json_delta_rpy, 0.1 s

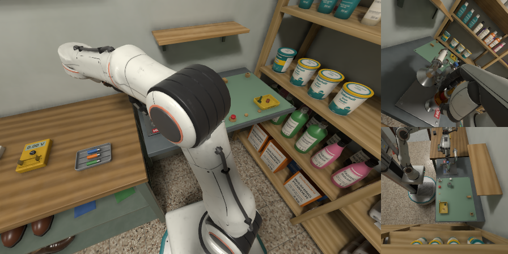R 547 146 966, -3 -12 -99, 3 -99 12, 28, tips 12 42 175, 35 91 177, 8 92 177, -14 61 79, -31 59 72. Base. Head -17 49. Camera 16 135 1416, 63 -20 -75, -30 -96 0

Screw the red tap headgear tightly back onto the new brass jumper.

{"arm": {"grip": 0.10, "thumb": {"thumb_x": -9.1, "thumb_y": -19.7, "thumb_z": 10.1}, "index": {"index_x": 1.9, "index_y": 9.4, "index_z": 3.5}, "middle": {"middle_x": 0.1, "middle_y": 9.3, "middle_z": 5.0}}}
